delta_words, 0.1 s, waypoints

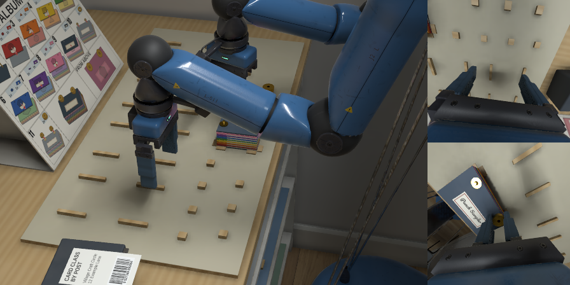R 19 851 1265, 0 100 0, -84 0 54, 24. L -119 824 1011, 0 100 0, -31 0 -95, 94. Base. Camera 918, -1 61 79, 100 2 0

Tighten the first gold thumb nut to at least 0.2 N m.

R right 0 cw 33 open 10 L right 1 up 1 tipaway 0 B500500500
